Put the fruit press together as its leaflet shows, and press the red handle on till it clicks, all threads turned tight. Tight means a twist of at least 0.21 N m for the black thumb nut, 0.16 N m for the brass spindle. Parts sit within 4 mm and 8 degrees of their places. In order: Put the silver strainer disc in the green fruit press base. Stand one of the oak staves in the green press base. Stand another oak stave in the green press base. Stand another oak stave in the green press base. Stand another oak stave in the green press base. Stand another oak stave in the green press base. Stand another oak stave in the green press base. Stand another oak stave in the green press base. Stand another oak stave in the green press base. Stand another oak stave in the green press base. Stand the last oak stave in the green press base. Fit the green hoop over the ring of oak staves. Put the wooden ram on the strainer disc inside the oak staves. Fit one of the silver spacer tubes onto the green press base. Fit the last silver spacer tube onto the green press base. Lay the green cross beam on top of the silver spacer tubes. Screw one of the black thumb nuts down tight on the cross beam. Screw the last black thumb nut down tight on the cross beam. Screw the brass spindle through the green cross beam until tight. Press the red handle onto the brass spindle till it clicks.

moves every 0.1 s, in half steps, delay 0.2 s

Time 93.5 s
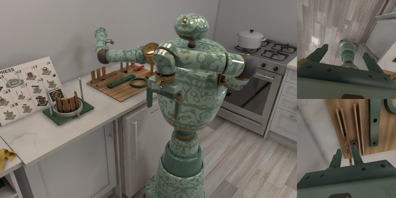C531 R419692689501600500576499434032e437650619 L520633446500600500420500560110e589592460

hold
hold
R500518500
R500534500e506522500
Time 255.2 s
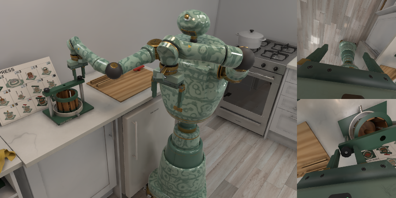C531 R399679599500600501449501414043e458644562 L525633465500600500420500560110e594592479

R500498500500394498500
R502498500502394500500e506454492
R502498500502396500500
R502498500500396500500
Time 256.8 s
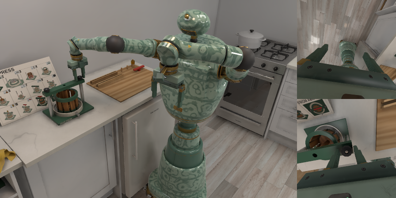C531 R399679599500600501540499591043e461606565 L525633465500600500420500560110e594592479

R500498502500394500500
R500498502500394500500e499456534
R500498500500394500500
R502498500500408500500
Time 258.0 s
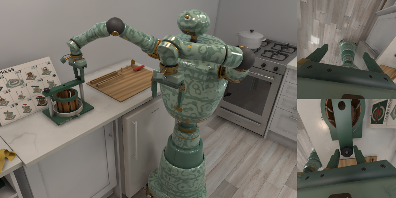C531 R399678599500600501418499557043e461591578 L525633465500600500420500560110e594592479

hold
R502498500498524500500
R502500500498564500500
R502500500500592500500
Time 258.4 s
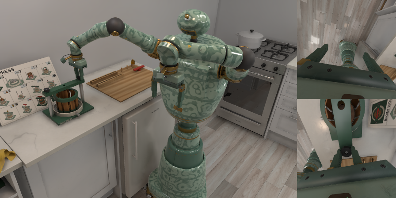C531 R399678599500600501419499559029e461592577 L525633466500600500420500560110e594592479

R502500498500602500500
R502500498500602500500
R502498498500602500500e501532476
R502498498500602500500
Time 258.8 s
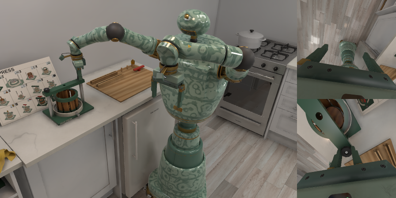C531 R399678599500600501475499597029e461600569 L524633466500600500420500560110e594592479

R502498498500600500500
R502498498500600502500
R502498498500602502500
R502498498500602502500
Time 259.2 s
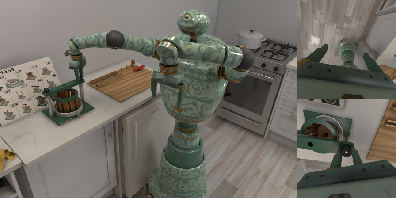C531 R399679599500600501558499581029e461608564 L524633466500600500420500560110e594592479

R502498498500600502500
R502498498500600502500
R502498496500602502500
R500498496500602502500e502538490
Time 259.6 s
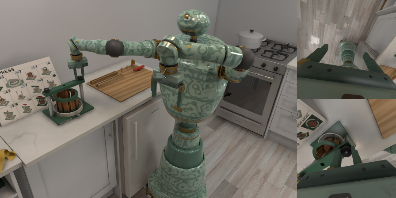C531 R399679599500600501596499527029e461618561 L524633466500600500420500560110e594592479

R500498496500600502500
R500498498500600502500
R500498498500600502500
R500498498500600502500
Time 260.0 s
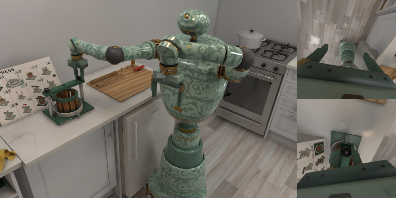C531 R399679599500600501587500451029e460627560 L524633466500600500420500560110e594592479

R500498498500600500500
R500498498500602500500
R500498498500602500500e496536506
R500498498500600500500
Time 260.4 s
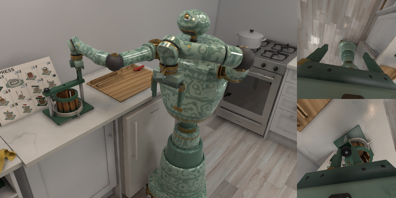C531 R399679599500600501528501404029e459636560 L524633466500600500420500560110e594592479

R500498498500600500500
R500498498500578500500
R500498498500538500500
hold
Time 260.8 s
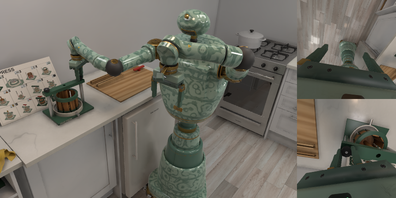C531 R399679599500600501452501412029e459644562 L524633466500600500420500560110e594592479

hold
R500498498500504500517
hold
hold
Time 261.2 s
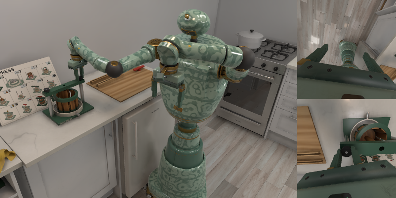C531 R399679599500600501448501414040e458644562 L525633466500600500420500560110e594592479

hold
R500496504
R500478504
R504462506500498500510
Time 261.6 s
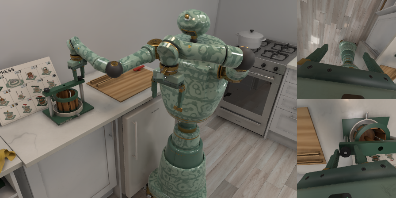C531 R399678599501600501447501415046e458644562 L525633465500600500420500560110e594592479

R515462527500490500500
R526472553500482500500
R535492577500472500500e492466506
R542510592502466500500e489472513
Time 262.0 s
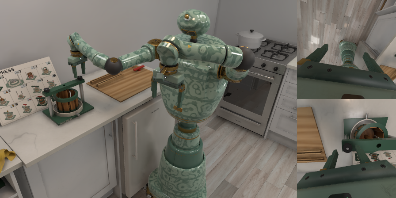C531 R402671605500600501454501411056e457636562 L525633465500600500420500560110e594592479

R546516598502464500500
R548516598502464500500
R548516598502464498500
R546516600502462498500
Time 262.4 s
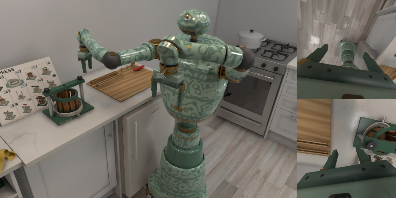C531 R412674625500600501479501402056e454631567 L525633465500600500420500560110e594592479

R546516600500462500500
R546518600502464500500
R546518598502464500500e467474568
R546516598502464500500
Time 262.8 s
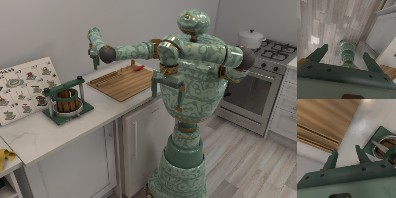C531 R421677644500600500504500400056e447626578 L524633465500600500420500560110e594592479

R548516600502464500500
R546516600502462500500
R546516600502462500500
R546514600502464500500
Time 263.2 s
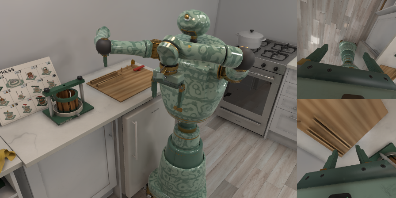C531 R432682668500600500535500406056e440620596 L525633465500600500420500560110e594592479

R546514600502464500500
R546516600502464500500
R546516600502464500500
R546516600502464500500
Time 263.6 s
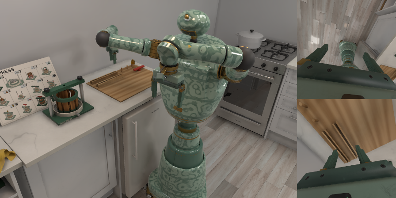C531 R443685689501600500559499419056e438618618 L525633465500600500420500560110e594592479

R546516600502462502500
R547516602502462502500
R548516602502464500500
R546516600502464500500
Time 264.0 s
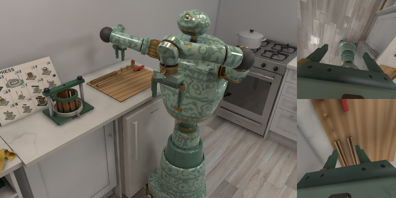C531 R452689708501600500577499437056e442620641 L524633466500600500420500560110e594592479

R546516600504464502500
R546516600504464502500
R546518600502464502500
R542522592502466502500
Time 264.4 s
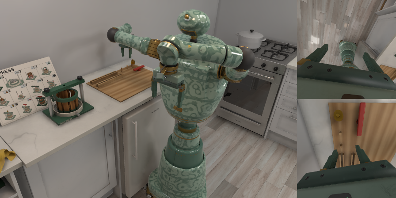C531 R463693732501600500593499463056e451630661 L524633466500600500420500560110e594592479

R529530563502476502500
R515532533502488500500
R505520514
hold
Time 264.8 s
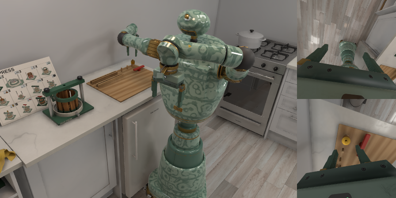C531 R470699746501600499598499480056e464639674 L525633466500600500420500560110e594592479

R500500502502500502500
hold
hold
R500512500
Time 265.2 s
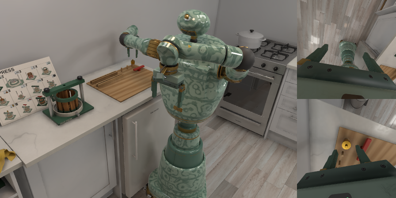C531 R470700747501600500598499481056e464639675 L525633466500600500420500560110e594592479

R500526500
R500538500
R500544500
R500540500
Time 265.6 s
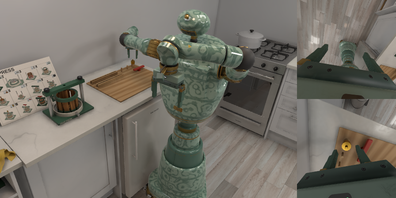C531 R470706747500600500598500481056e464641675 L525633466500600500420500560110e594592479

R500530500
R502516500
hold
hold
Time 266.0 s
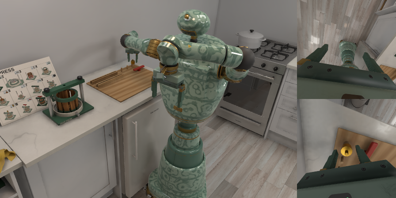C531 R470713747500600501598500481056e466643676 L525633466500600500420500560110e594592479

R500498500500500500460
R500500500500500500460
R500500500500500500460
R502500500500500500490
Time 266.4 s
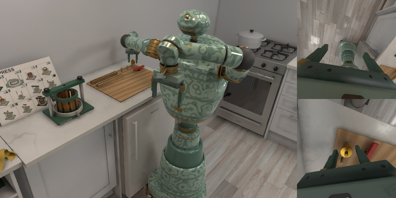C531 R470712747500600501598500481033e466643676 L525633466500600500420500560110e594592479

R502500500500500500490
R500500500500500500490
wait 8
R500480500
R500458498
R500432496500498500500
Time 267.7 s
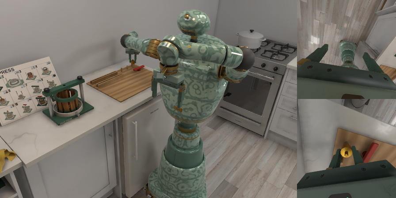C531 R470711747500600501598500481033e465642675 L525633466500600500420500560110e594592479

R494416490500494500500
R474428463500484498500
R455452434500472498500
R442468418498466500500
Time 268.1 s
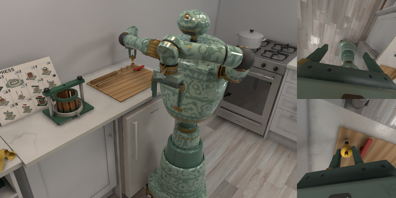C531 R468696743500600501599500487033e459636670 L525633466500600500420500560110e594592479

R438476413498464500500
R438478411498462498500
R440478409498462498500
R438480409498462500500
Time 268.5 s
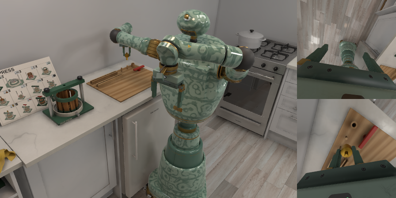C531 R454690725501600501599499514033e447624653 L524633466500600500420500560110e594592479

R438480411498462500500
R438478411500462500500
R438478411500462500500
R440478409498460500500
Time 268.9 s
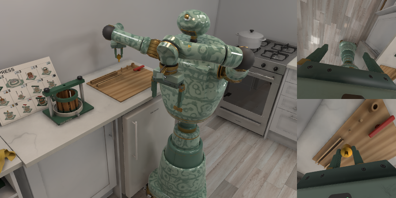C531 R442687708500600501592499538033e441615634 L524633466500600500420500560110e594592479

R444478408498460500500
R444478408498462500500
R446478408500462500500
R448478408500462500500
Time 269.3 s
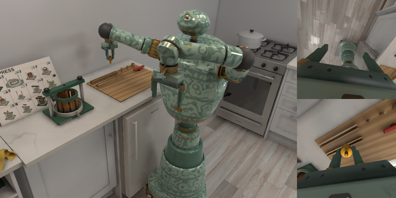C531 R428682685500600501575499566033e441608616 L524633466500600500420500560110e594592479

R448478406498462500500
R450478406498462500500
R452478406500462500500
R454478404500464500500
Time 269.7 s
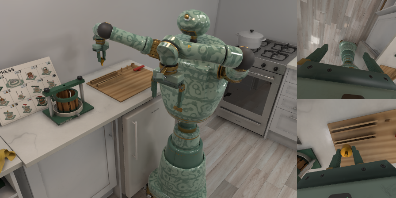C531 R417678667500600501556499583033e444603600 L524633465500600500420500560110e594592479

R456478404498464500500
R458478404498462500500
R458478404500462500500
R462478402500464500500
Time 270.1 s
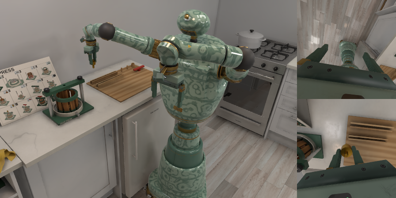C531 R405673643500600501526499597033e449601588 L524633465500600500420500560110e594592479

R464478401500464500500
R464478401498462500500
R464480401498462500500e519492477
R464480401500462500500e517496479
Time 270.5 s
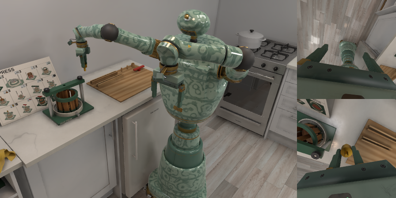C531 R398669624500600502502498600033e454600579 L524633465500600500420500560110e594592479

R464478401500464502500
R464478401498464502500
R466478401498462500500
R466482403498464500500
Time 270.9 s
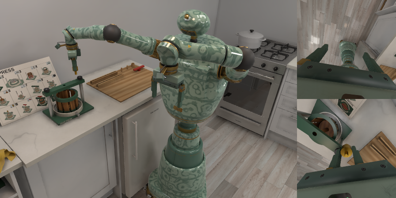C531 R388665599500600502469498595033e457600575 L524633465500600500420500560110e594592479

R468488411498468500500
R477506439498476500500
R487522467498486500500
R493518488
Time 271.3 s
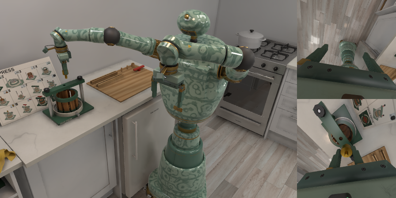C531 R382662581500600501449499586033e454605575 L524633465500600500420500560110e594592479

R500504500500500502500
hold
hold
hold
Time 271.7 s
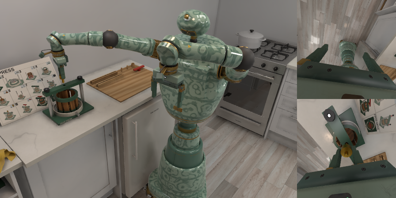C531 R380666579500600501446499584033e453607575 L524633466500600500420500560110e594592479

hold
hold
R500496502
hold
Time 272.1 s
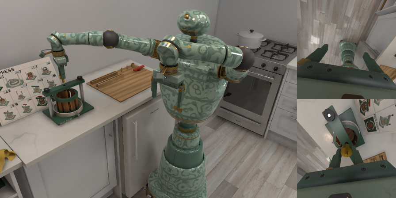C531 R380666579500600501446499584033e453607575 L524633465500600500420500560110e594592479

hold
R502498502
hold
R502502502
R502512502
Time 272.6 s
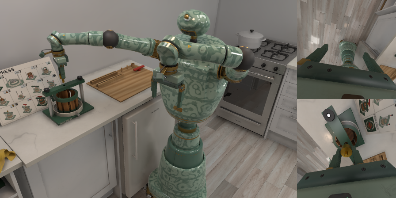C531 R380666579500600501446499584033e453607575 L524633465500600500420500560110e594592479

R502520502
R502522500
R502520500
R502518502
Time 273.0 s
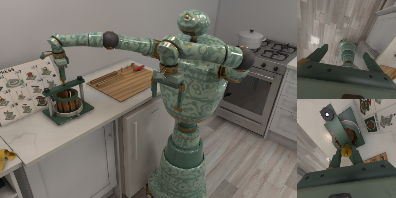C531 R381671579500600501446499584033e453609574 L524633465500600500420500560110e594592479

R502518502
R502518502
R502512500
R502504502
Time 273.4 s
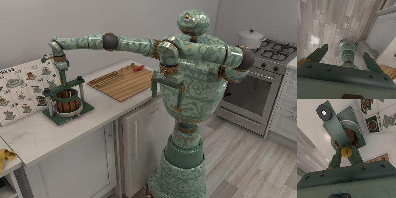C531 R381674579500600501446499584033e453611573 L524633465500600500420500560110e594592479

hold
hold
R502504502500544498500
R502504502500590500500
R502504500500604500500
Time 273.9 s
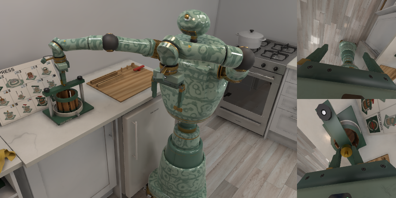C531 R381675579500600501466499594033e453612573 L525633465500600500420500560110e594592479

R502504500500606500500e498522490
R502504500500608500500
R502504502500606500500
R502504502500606500500
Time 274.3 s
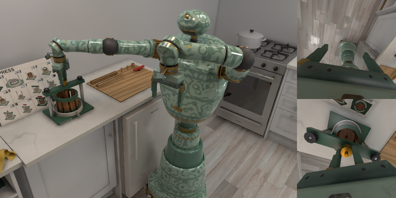C531 R381675579500600501545499590033e453617570 L524633465500600500420500560110e594592479

R502504502500608500500
R502504500500606500500
R500502500500606500500
R500502500500606500500
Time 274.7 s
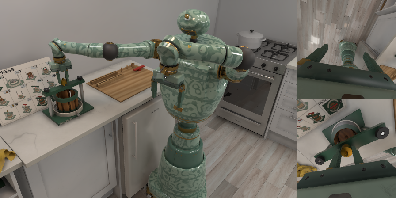C531 R381675579500600501595500530033e453623569 L524633465500600500420500560110e594592479

R500502502500606500500
R500502502500606500500e498520500
R500502502500608500500
R500502502500608500500
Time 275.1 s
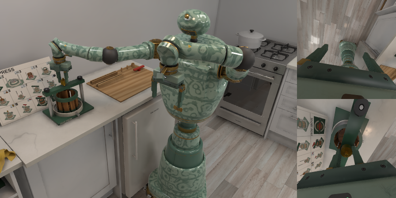C531 R381675579500600501592500461033e452628569 L525633465500600500420500560110e594592479

R500502502500606500500
R500502502500606500500
R500502502500606500500
R500502502502606500500
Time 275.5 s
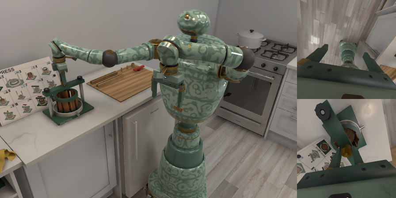C531 R381675579500600501535501406033e451633570 L525633465500600500420500560110e594592479

R500500502502600500500
R500500502500562500500
R500500500502522500500
hold
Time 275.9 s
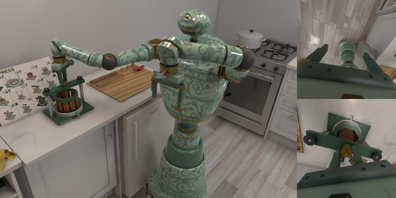C531 R381675579500600501469501405033e450638571 L525633465500600500420500560110e594592479

hold
R500502502500500500513
hold
hold
hold
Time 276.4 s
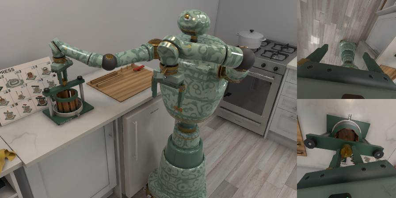C531 R381675579500600501468501405033e450638571 L525633465500600500420500560110e594592479

R500502500
hold
R502498500500492500500e504494496
R502498502500456500500e508482492
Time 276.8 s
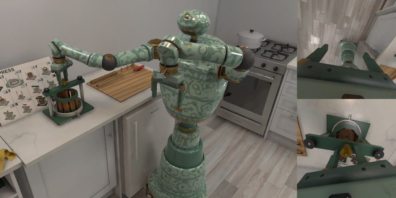C531 R381676579501600501468501405046e450638571 L524633465500600500420500560110e594592479

R502498502500418500500
R502498500500402500500
R500498500500398500500
R500498500500398500500
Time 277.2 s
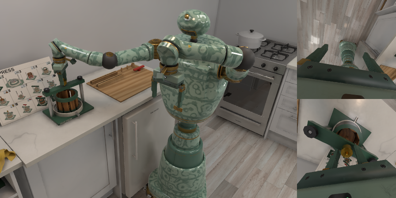C531 R381676579500600501529501404046e451634570 L524633465500600500420500560110e594592479

R502498500500398500500
R502498500500398502500
R502498500500398502500
R502498502502398500500
